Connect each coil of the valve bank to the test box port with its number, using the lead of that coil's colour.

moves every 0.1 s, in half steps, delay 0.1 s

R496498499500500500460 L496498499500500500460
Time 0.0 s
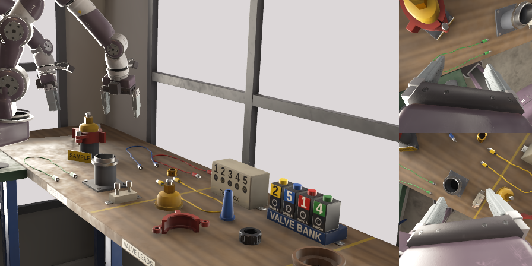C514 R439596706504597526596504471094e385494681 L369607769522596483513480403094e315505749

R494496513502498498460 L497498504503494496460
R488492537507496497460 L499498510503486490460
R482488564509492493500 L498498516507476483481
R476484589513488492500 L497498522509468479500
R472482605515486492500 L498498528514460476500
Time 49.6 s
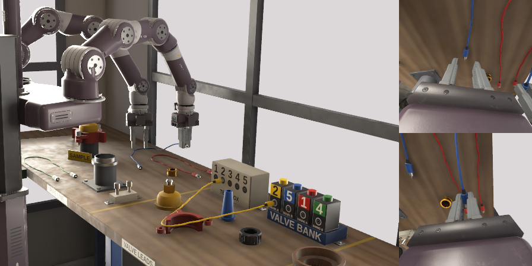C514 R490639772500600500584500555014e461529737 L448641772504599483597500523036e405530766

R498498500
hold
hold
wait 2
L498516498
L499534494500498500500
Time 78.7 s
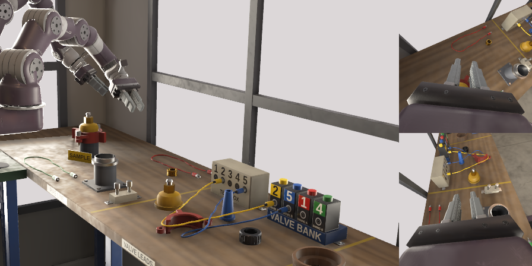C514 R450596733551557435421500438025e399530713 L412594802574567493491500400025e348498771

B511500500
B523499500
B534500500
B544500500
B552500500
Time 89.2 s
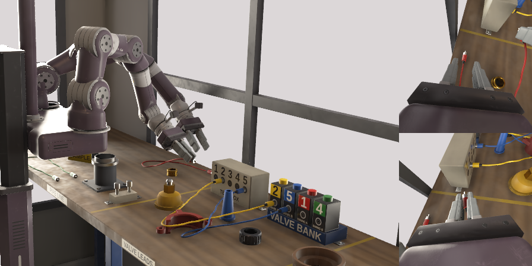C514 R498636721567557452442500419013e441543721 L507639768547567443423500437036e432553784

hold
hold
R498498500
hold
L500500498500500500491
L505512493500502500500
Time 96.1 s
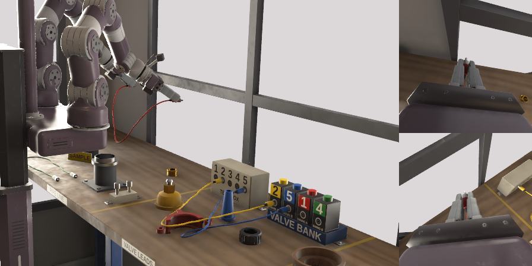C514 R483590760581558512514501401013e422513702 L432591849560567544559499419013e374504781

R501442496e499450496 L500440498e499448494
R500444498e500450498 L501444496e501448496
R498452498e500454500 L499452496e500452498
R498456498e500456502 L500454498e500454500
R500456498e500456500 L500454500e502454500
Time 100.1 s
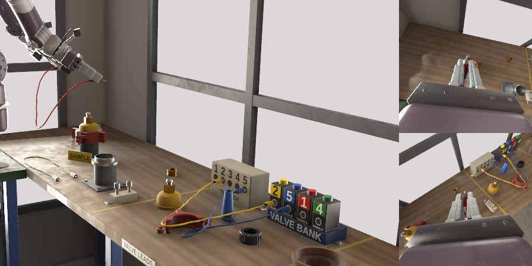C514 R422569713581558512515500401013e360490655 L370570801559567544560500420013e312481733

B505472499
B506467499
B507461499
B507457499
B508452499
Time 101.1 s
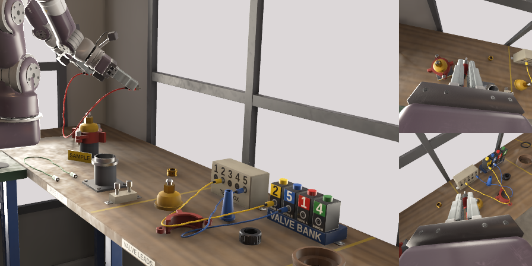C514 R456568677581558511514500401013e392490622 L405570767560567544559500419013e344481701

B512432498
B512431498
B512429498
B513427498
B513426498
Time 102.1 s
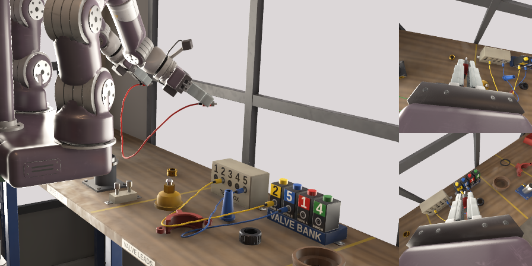C514 R512569619581558510512501401013e447490566 L463570710560567543558500419013e400481646

B512431498
B512433498
B511436498
B510438498
B510443498
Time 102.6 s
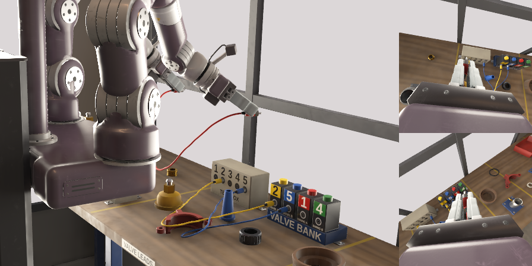C514 R538569592581558510511501401013e473490539 L489570683560567543557500418013e427481619

B510446498
B509450498
B508454499
B507458499
B506464499
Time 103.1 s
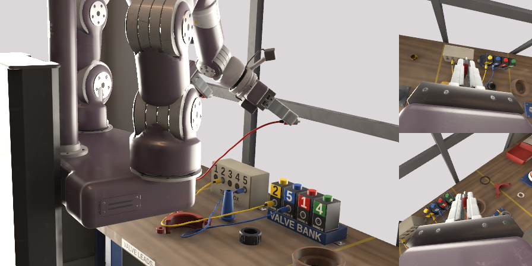C514 R558569571581558509511501401013e493490518 L509570662561567542557500418013e447481598

B506469499
B505474499
R496498501 B504479499
B502484500
B502490500
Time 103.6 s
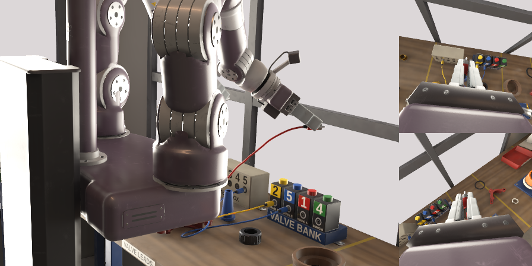C514 R568569560581558509510501401013e504490506 L520570651561567542557500418013e459481586

hold
hold
hold
hold
hold
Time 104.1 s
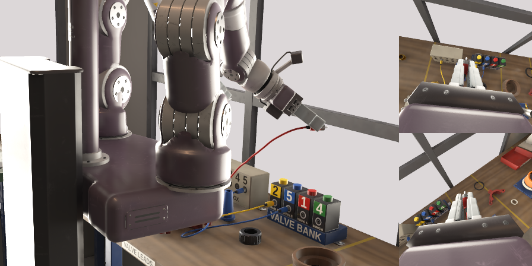C514 R569569559581558509510500401013e505490504 L521570650561567542557500418013e460481584

hold
hold
hold
hold
R490516515500496500500 L486514510
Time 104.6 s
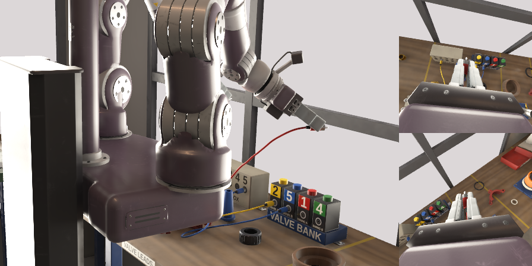C514 R569569559581558509510501401013e505490504 L521570650561567542557500418013e460481584

R481534532500492500500e503512537 L472532522
R470554550500486500500 L456554536
R464568565500482500500 L446568549500498500500
R459578571500480500500 L439576554
R456580574500478502500 L437576555
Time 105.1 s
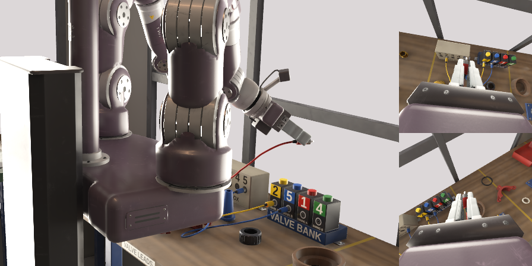C514 R563582571580558516520500402013e506495514 L512583659561567542557500418013e461487594

R456580574502476502500 L437576553
R457582572502476502500 L438578551
R461584571502478502500 L444580552502498502500
R469588572500478502500 L451584555502496502500
R485590571500478500500 L469590558
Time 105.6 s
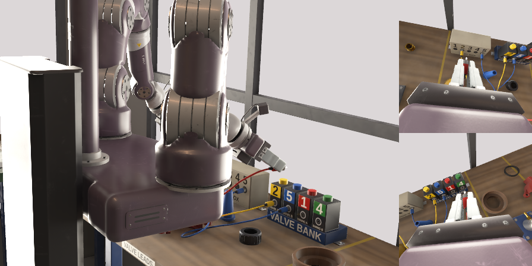C514 R552604591575559531539499408013e504512531 L496605675561567542557500418013e456503614

R502590567502478500500 L487592557
R524590558502478502500 L517590551500498500500
R543590551502478502500 L542586547
R551580540502482500500 L551578538
R546572531500488500500 L548568531
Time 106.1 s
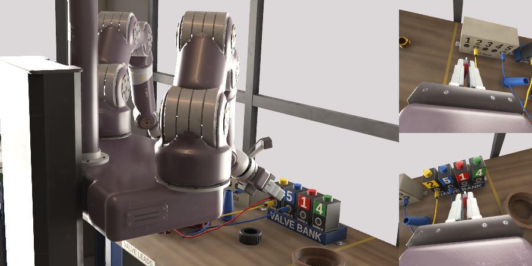C514 R558629608568559544555499416013e510536543 L499630689560568542558499418013e457528629

R537560526 L541556526502498500500
R529548521502496500500 L531546521
R522536513 L524536516
R519526509 L519524511
R510512503 L512510504
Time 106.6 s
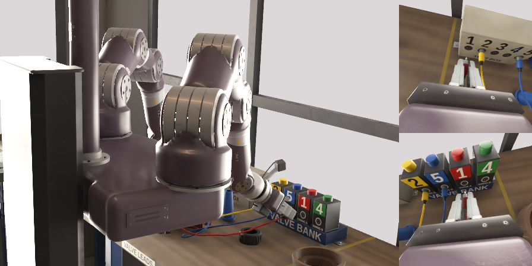C514 R567643614566559547558500419013e516553546 L508644696560568543558499419013e464545633

R502502498
hold
hold
hold
hold
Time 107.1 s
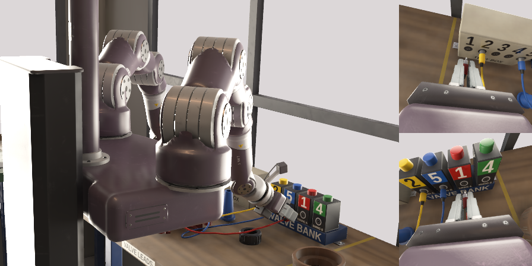C514 R567645615565559547559500419013e517556547 L509645696560568543559500419013e465548633

hold
hold
R501496496
L501494496
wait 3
R504498501 L506496501
R510498503 L514496504500498500500
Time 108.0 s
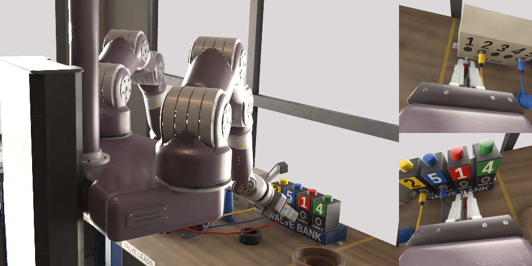C514 R568645615565559547559500419013e517555547 L510644696560568543559500419013e465547633

R511498506 L517496507
R511498506 L517496507
R510498503 L513496506
R508498503 L509496507502500500500
R504498501500502500500 L507498505
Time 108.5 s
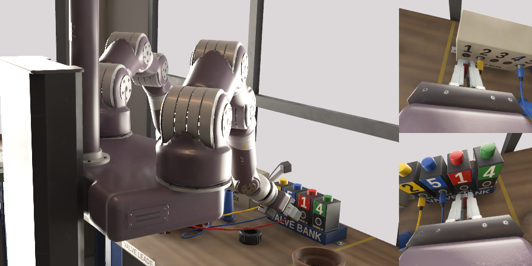C514 R571645617565559547558500419013e519557547 L514644698559568543559500419013e467548634

R502498498 L508498503
L508496501
R500496498 L508494503
L510494503
L509494505
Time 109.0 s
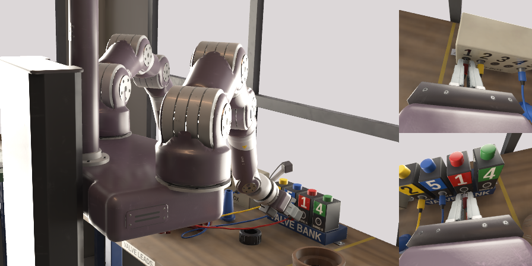C514 R571645617566559546558500418013e519557548 L515645700559568544559500420013e469550634

L511494506
L513494508
L515492508
L515492508
L513492508
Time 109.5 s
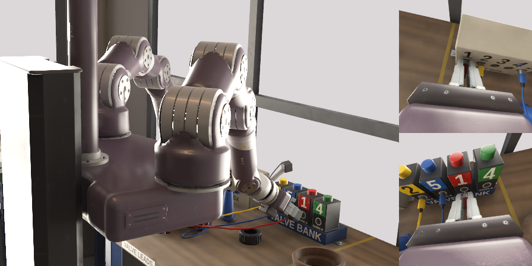C514 R571645617566559546558500418013e519557548 L516645700558569543560500420013e469550634

hold
hold
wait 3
R502500498
hold
R502500498
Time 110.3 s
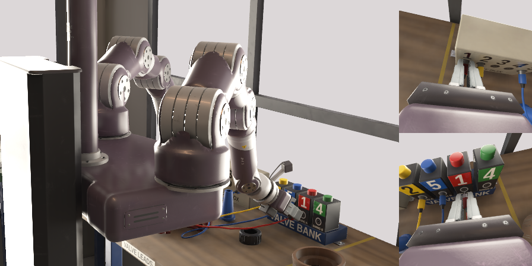C514 R571645617566559546558500418013e519557548 L516645700558569543559500420013e470550634

R502500498
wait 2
R504500503500498500500
R507500505
R509500505502498502500
R509500505
R510500503
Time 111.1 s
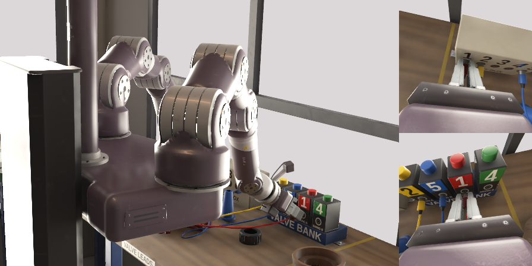C514 R572645618565559547559500419013e520558548 L516645700558569543559500420013e470550634

R510498503
R511498506
R515498508
R515498508500500498500
R515498508
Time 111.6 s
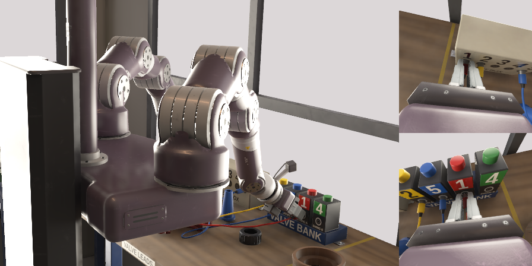C514 R573645619564560547559501419013e521559548 L516645700558569543559500420013e470550634

R517498511
R517496509
R515496508
hold
hold
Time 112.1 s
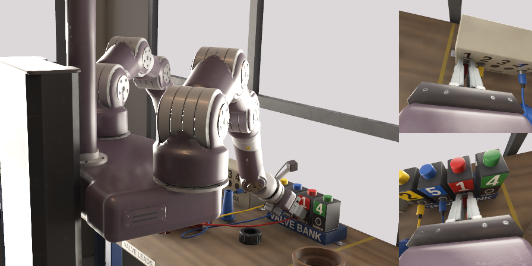C514 R574645620565560547559500419013e522559549 L516645700558569543559500420013e470551634

R506496501 L506492501
R499496496 L499492496
R495496493 L497492493
R493496491 L495492493
hold
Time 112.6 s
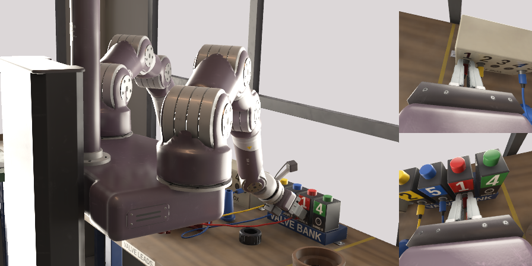C514 R574645620565560547559500419013e521558548 L516645700559568544559500420013e469550634

hold
R497494493 L497494493
hold
hold
hold
R497496493502500498512 L495494493500500500512
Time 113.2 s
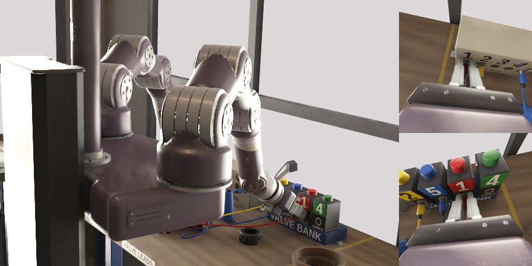C514 R574645620565560547559500419013e521558548 L516645700559568544559500419013e469550634

hold
R497496495500500500500
hold
R499496496
hold
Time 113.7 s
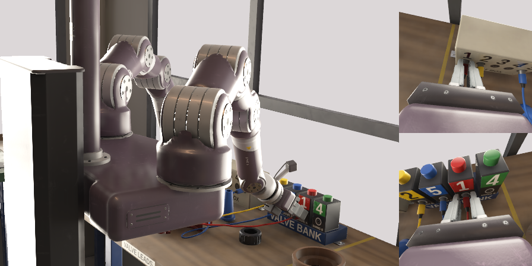C514 R574645620565559548559500419025e521558548 L516645700559568544559500419023e469550634

hold
hold
hold
R493488491 L493480491
R482474483 L481454481
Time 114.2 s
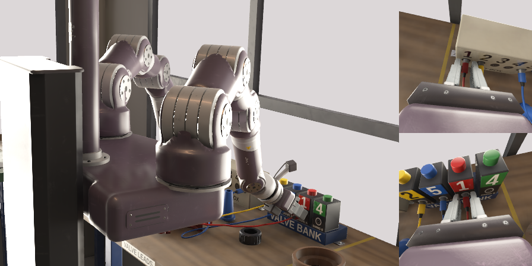C514 R574645619565559548559500419025e521558548 L516644700559568544559500419025e469550634

R475454478 L466426469
R470442473 L458412459
R467434467 L473414437
R466430458 L499426411
R478432444 L524444392
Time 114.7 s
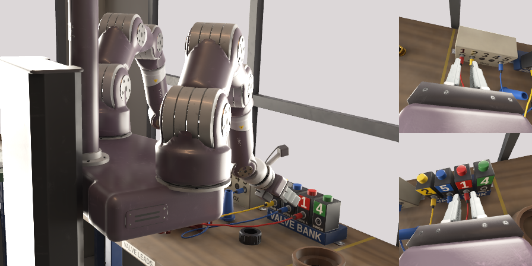C514 R566631613565559548559500419025e517545545 L508625689559567544560500420025e464530628

R490438432 L541460387500502500500
R501444425493492493500 L552470384506516499500
R505450424484478483500 L556474383514532500500
R510454423479472479500 L556476383518542501500
R512454419477470476500 L556474383520544499500
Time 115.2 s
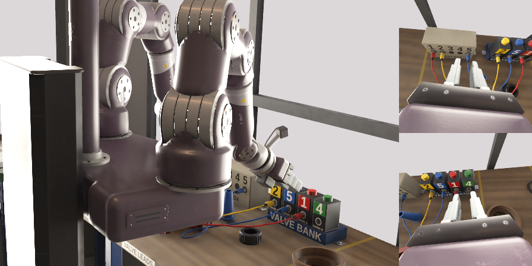C514 R564616595564558551567490427025e514526531 L519616659565565540547507412025e469515612

R514456419478470474500 L556474383520544499500
R516456418478470474500 L557474379520544501500
R516458418477470476500 L557476379520544499500
R514458417477468476500 L556476381520544499500
R514458417477468476500 L557476379520546499500
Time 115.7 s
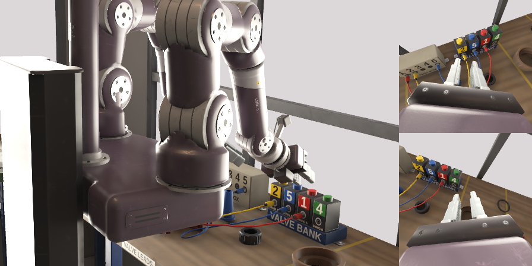C514 R567605574560556557580462453025e515513513 L533610628578558524511525404025e473511598

R514458417477470476500 L555474379520546499500
R514458419478470474500 L554474381520544501500
R514458419478468474500e513466484 L552476380518544501500e523482453
R513462425479470477500 L552476382518544499500
R512464431481474481500 L550478384518544499500
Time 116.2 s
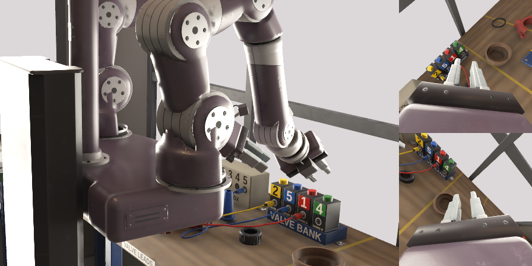C514 R570594553555555563578438487025e517499500 L547603597583556503474542413025e478506584

R511468439482478483500 L544478393518540499500
R510474449486480486500 L536480408516534500500
R506478460490484488500 L529484430512528500500
R504484470491490491500 L522490449508520499500
R502490484495494493500 L510494471504512499500
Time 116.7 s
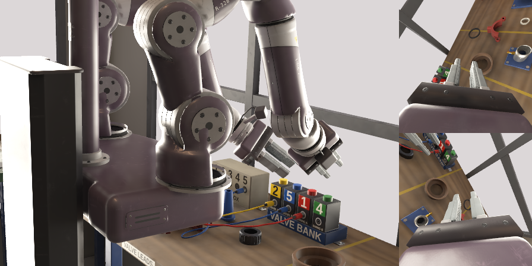C514 R572587539550557565570429509025e518490491 L557599573581557486450554432025e481503573

hold
R498498500
L498498500
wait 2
R498498500
R496498501 L500500502
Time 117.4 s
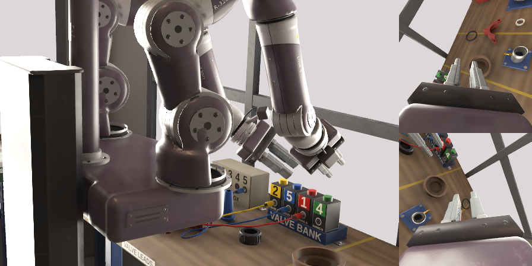C514 R572586537550557565568428511025e518489490 L558598570581557484448555434025e482503572

Re549476524
L498500502
hold
R498498500
B501501500
B500505500
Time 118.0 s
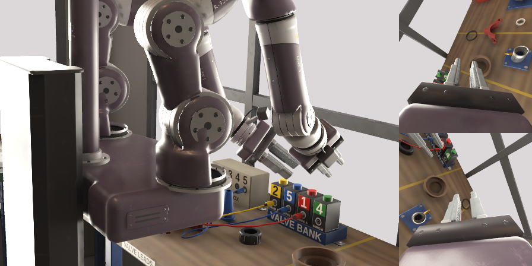C514 R572586538550557565568427511025e518489490 L558599571581557484448555434025e482504572

B499511502
B498519504
B498527505
B497534506
B497540507
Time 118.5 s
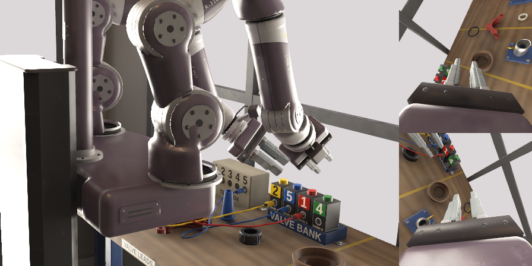C514 R566586546549557566568428512025e513489497 L552599579581557485449555434025e477503579

B496546508
B496551509
L498498500 B495557510
B494560511
B494564512
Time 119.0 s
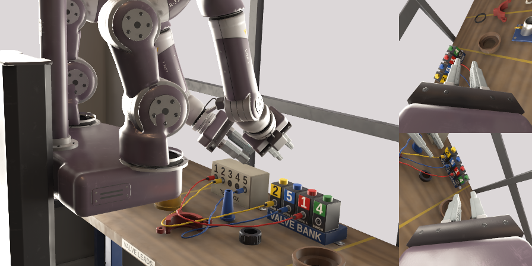C514 R548586571547557567567428514025e498489519 L533599604581557487451555432025e459503599

B494567512
B494571513
B493573513
B493573513
B493573513
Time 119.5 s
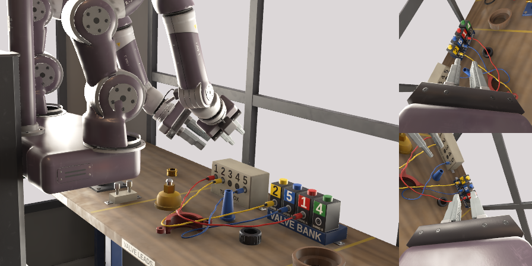C514 R522586604544557569567428518025e475489549 L505599636582557491454555430025e432503628

B494571513
B494569513
B494569512
B494565512
B494561511
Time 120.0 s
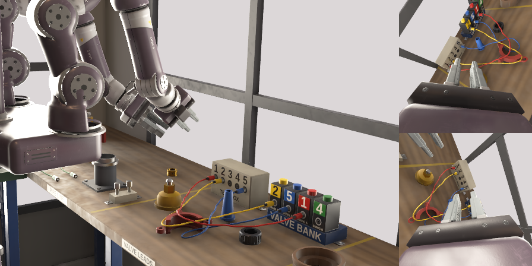C514 R493586637541557571566428521025e449489579 L475599668582557495458555428025e402503656

B495557510
B496551509
B496546509
B496540508
B497534506
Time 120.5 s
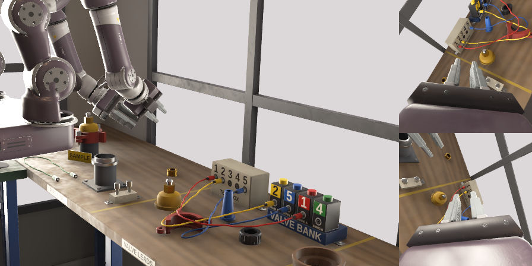C514 R471586660538557573565427523025e428489602 L452599690582557498461555426025e379503677

B498527504
B498519503
B499512502
B500506501
B502507502
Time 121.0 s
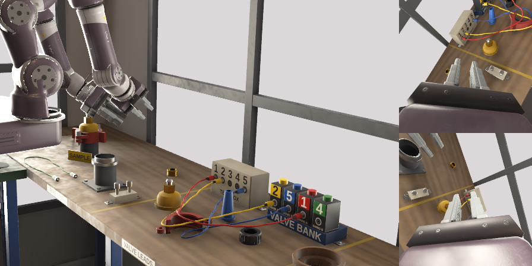C514 R462586669537557573564427524025e418489612 L442599699582557499462555426025e368503686

B504517504
B508530506
B511541508
B513551510
B515558511
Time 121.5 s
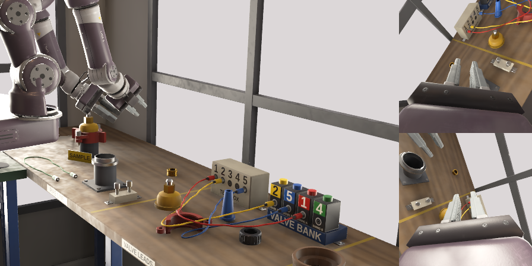C514 R454586683535557574564427525025e412489624 L434599713582557501463555425025e361503697

B516562512
B516562512
B515558511
B514555511
B512547509
